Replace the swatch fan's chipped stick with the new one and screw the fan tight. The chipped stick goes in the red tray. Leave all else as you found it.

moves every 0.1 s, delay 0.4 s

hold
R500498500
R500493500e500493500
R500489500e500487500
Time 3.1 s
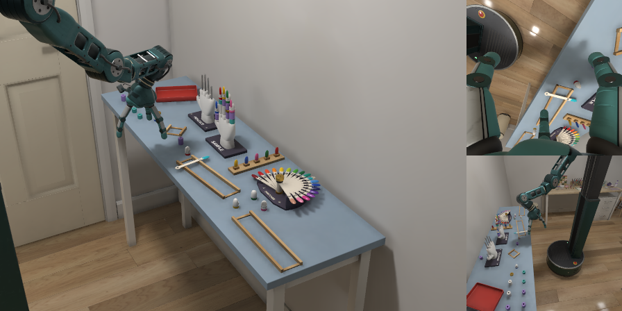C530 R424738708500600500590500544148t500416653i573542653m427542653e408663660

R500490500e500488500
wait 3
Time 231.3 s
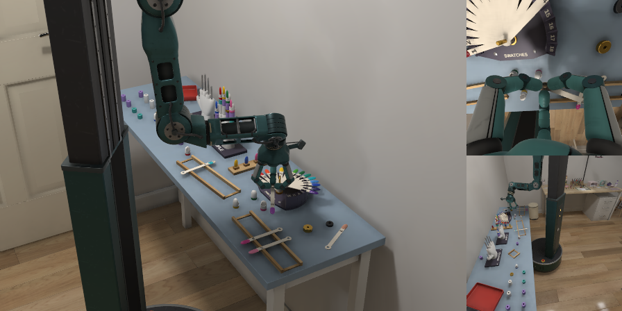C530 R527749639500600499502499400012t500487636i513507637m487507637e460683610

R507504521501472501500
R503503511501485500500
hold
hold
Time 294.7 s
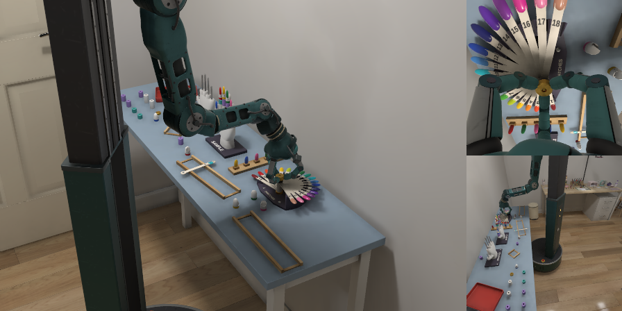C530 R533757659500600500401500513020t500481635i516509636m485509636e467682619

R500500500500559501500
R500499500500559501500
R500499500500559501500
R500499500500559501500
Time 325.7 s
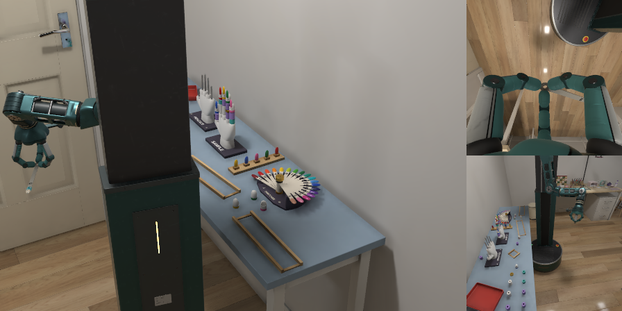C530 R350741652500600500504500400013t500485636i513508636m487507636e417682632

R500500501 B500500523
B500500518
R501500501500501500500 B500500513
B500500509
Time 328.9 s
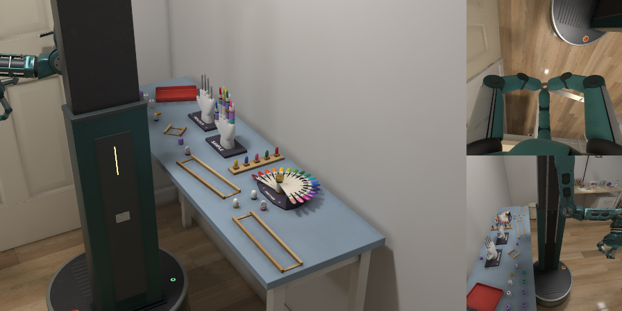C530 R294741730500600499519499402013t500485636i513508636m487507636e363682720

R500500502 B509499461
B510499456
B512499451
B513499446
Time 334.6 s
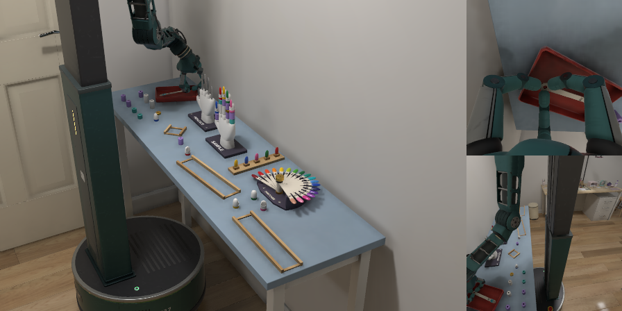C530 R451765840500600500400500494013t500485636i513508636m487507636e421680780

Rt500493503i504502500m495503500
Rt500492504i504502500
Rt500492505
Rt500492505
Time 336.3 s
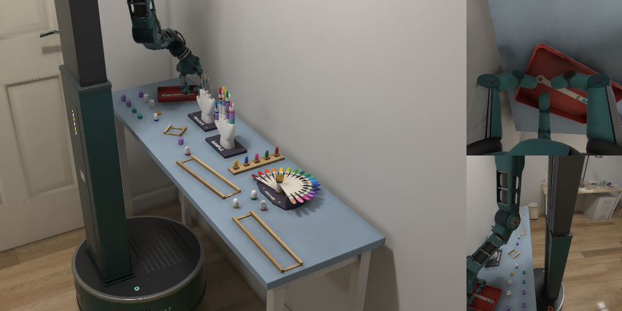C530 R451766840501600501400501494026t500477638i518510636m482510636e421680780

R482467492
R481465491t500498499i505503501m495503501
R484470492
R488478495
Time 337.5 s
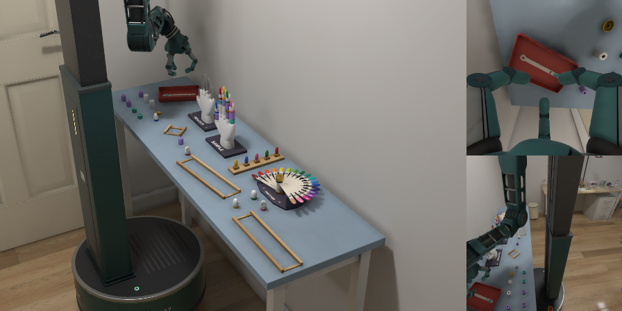C530 R441743835500600500400500494050t500467638i529516637m471517637e418683768

hold
hold
hold
hold
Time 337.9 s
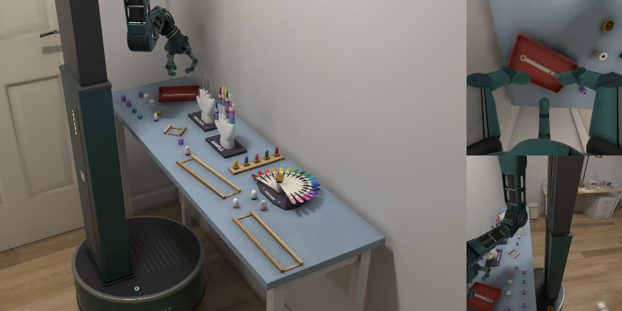C530 R441743835500600500400500494050t500467638i529516637m471517637e418683768

hold
hold
hold
hold
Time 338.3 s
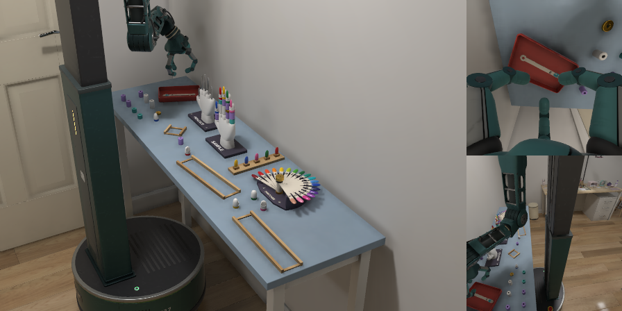C530 R441743835500600500400500494050t500467638i529516637m471517637e418683768

done
